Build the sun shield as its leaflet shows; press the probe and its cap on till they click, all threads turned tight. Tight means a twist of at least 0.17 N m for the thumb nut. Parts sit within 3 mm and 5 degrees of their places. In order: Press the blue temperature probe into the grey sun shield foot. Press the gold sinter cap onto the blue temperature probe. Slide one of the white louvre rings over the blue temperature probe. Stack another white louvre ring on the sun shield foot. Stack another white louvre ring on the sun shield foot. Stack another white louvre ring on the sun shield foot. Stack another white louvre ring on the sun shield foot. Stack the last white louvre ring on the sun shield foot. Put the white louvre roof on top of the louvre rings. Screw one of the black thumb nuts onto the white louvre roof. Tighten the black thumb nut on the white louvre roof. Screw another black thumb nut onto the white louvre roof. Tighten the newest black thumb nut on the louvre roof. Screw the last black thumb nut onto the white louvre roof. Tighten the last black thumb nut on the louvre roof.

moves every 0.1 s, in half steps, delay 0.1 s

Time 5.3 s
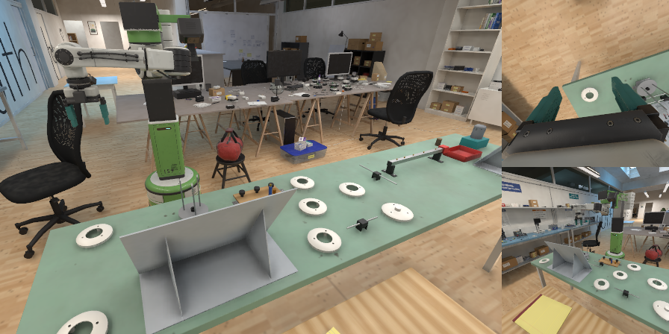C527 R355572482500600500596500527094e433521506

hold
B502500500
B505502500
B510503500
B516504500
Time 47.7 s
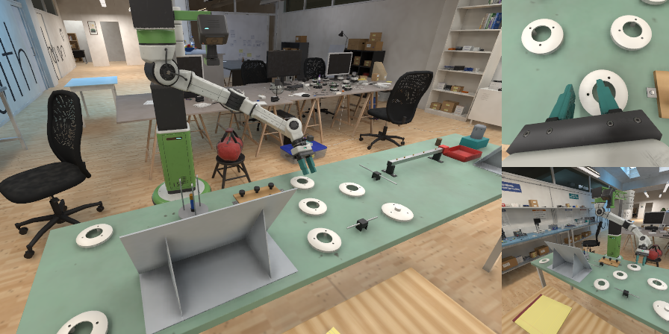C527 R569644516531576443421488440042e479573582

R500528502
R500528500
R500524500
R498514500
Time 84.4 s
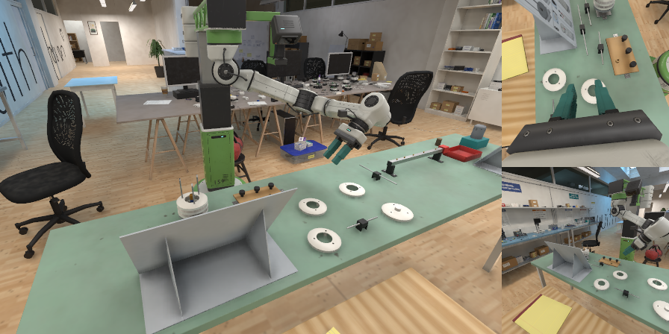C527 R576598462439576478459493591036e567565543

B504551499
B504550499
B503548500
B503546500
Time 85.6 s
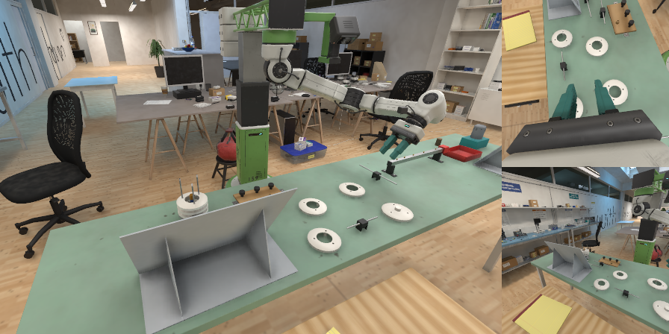C527 R628598472439576479459493591036e619565553

B501517499
B501514500
B501510500
B500506500
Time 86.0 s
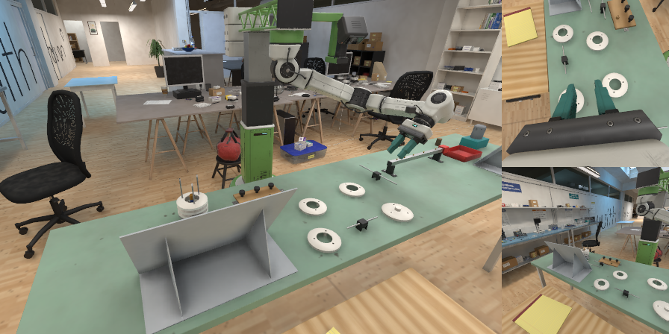C527 R634599473439576479460493591036e625565554

hold
hold
hold
hold
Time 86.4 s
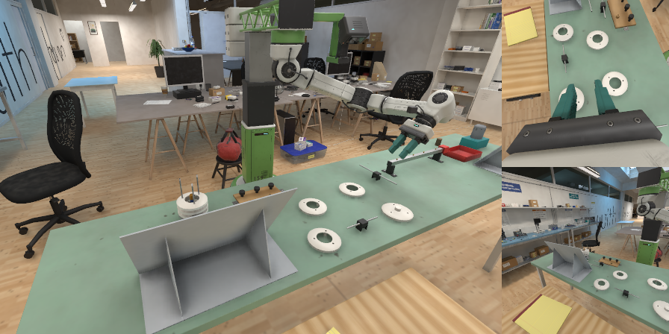C527 R635598473439576479460493591036e626565554

R489512511498498498507
R477526525496498498500
R464542538494496497500
R455554547493494495500
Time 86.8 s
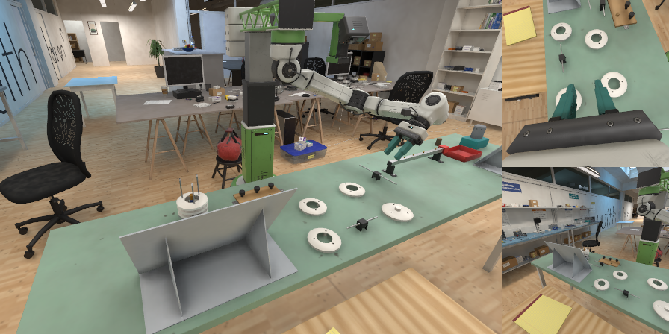C527 R630604478440576475458496591037e623572562

R448560554492494497500
R446562556492494497500e443564581
R446564558491494495500e435560580
R446564558491494495500e426562575
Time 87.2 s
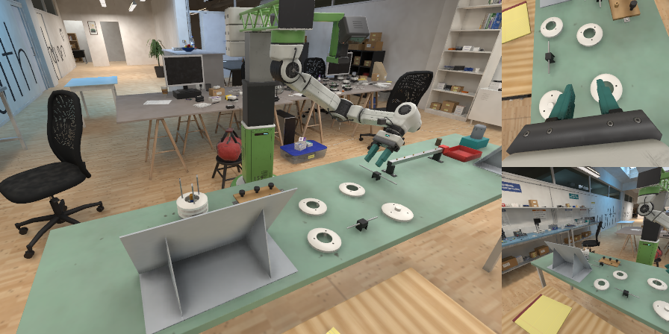C527 R619618490445577467453504588043e610586580

R446564556492494497500e419560568
R448562554492494497500
R455564547494494497500
R464568538496496496500
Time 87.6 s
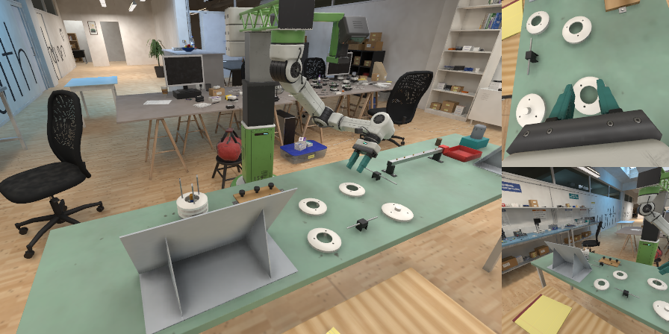C527 R608632502449576460449511585043e592598593

R480558522
R493542509500500500500
R498522502
hold
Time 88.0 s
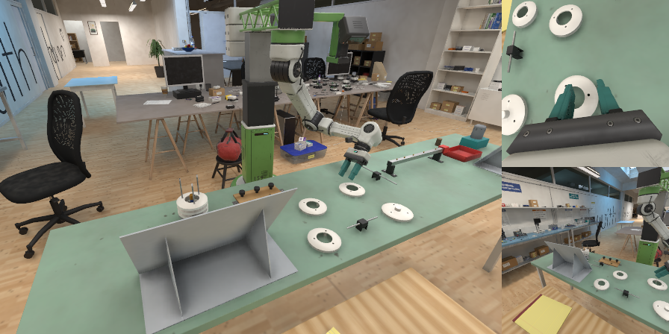C527 R605641505450576458448512585043e585603595

R500500502
hold
R500502500
R500510500
R500522502
R500528504
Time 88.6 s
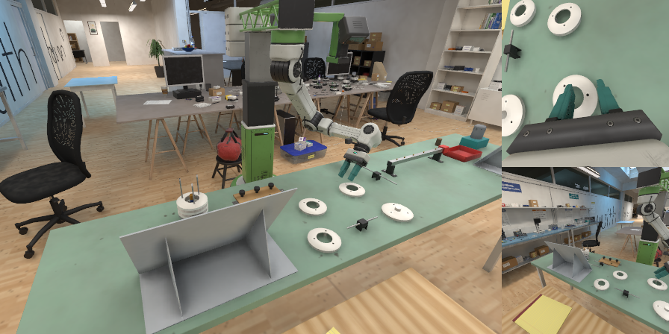C527 R605643505450576459448512585043e584603595

R500528502
R500526500
R500524500e500500500
R500514500
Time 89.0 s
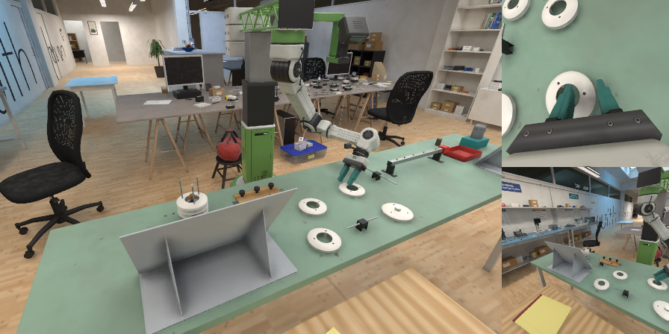C527 R605649505450576458448512585043e583604594

R500504500
hold
R500500500500500500460
R500500500500500500460
R500500500500500500460
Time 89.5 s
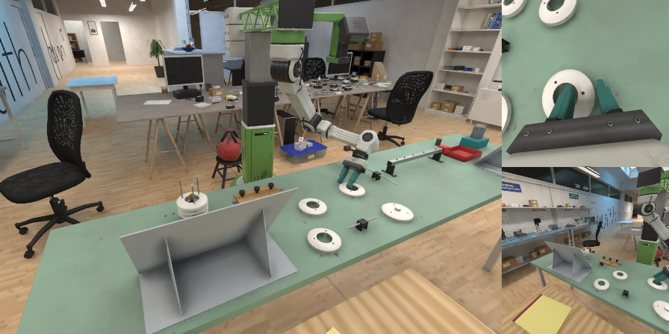C527 R605650505450576459448512585043e583604594

R500498500500500500460
hold
hold
hold
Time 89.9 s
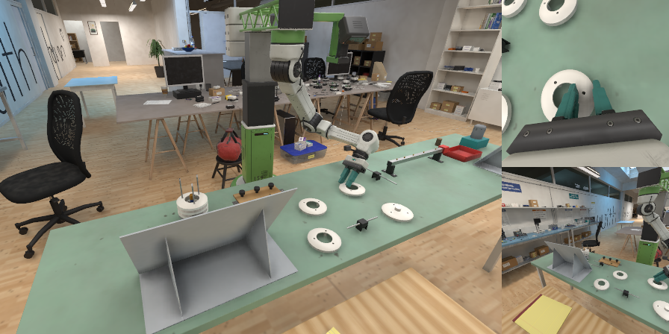C527 R605650505450576459448512585029e583604594

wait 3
R500482500
R498458500
R492432499500502500500
R479416494500504500500
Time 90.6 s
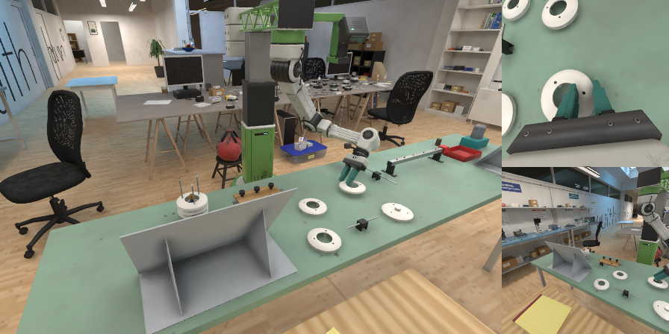C527 R605644505450576459448512585029e585602595

R452422485500510500500
R427438476500516502500
R412450472500520502500e514498484
R406456470500522500500
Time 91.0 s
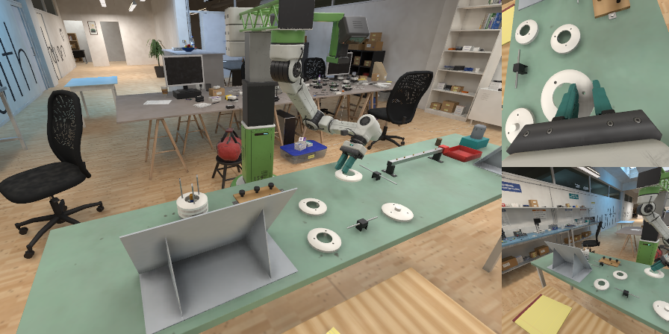C527 R593629501446576464456512589029e588601594

R404458471500522500500
R404460469502520502500
R406458470502520502500
R406458470500520502500
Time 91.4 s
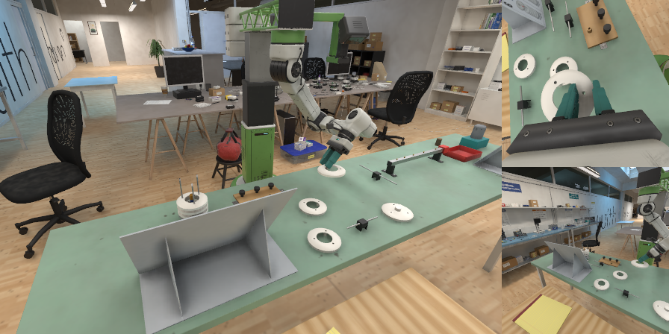C527 R572620495442577474471510595029e592602585

R404458471500520502500
R404460471500522502500
R406458470500522500500
R406458470500520500500
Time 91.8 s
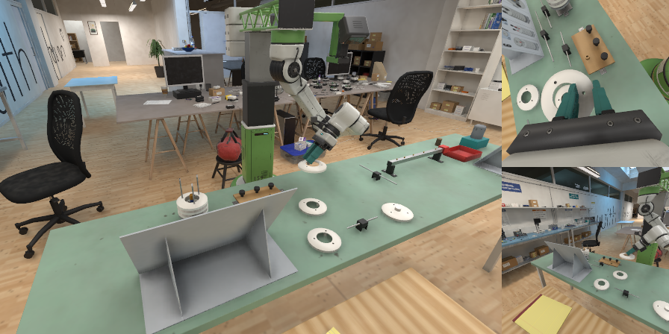C527 R552611489438577484486510599029e597603569

R406458470500520502500e523492401
R406460470500520502500e518488393
R406460470500520502500e511484384
R406458470498520502500e504478379
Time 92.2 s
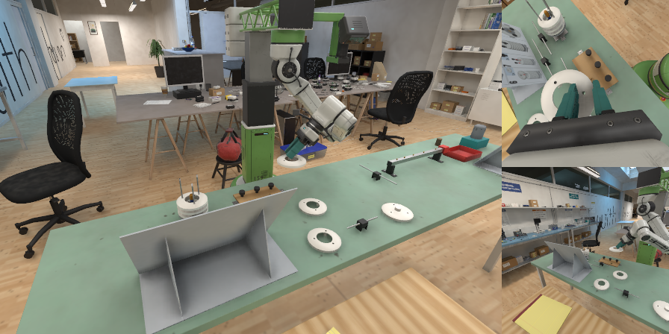C527 R531602483436577495502509600029e601601544

R406458470498520502500e494470376
R408458470500520502500
R406460468500520502500
R406464468500520500500
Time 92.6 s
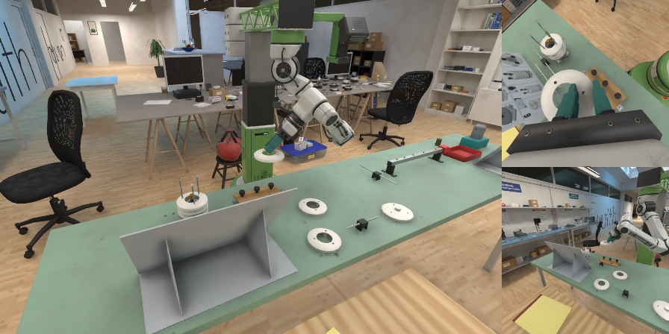C527 R511593476436576505518508598029e598593517

R404472469500520500500
R402482469500520502500e446462401
R402492467500520502500
R404502467500522502500
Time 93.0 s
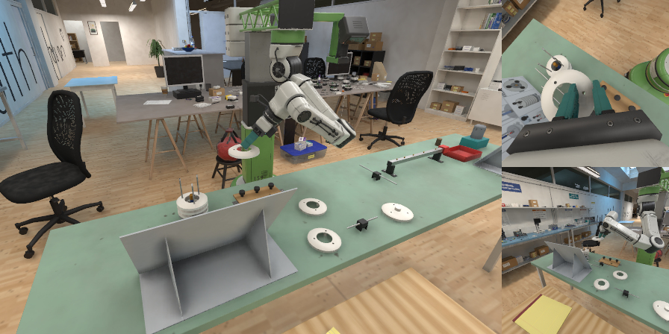C527 R489588470437576516533507594029e585585494

R404516467500522502500
R404528467500520500500
R406534466498518500500
R410538466498518500500e421482457
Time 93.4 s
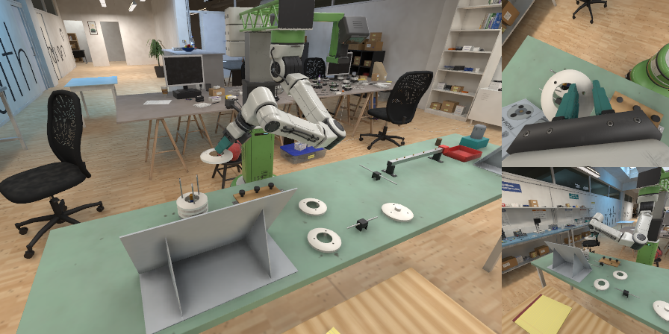C527 R468592463441576527548506587029e567581481

R422542471500518500500e428484466
R437544475500514500500e437492479
R462542484498508500500
R487540491
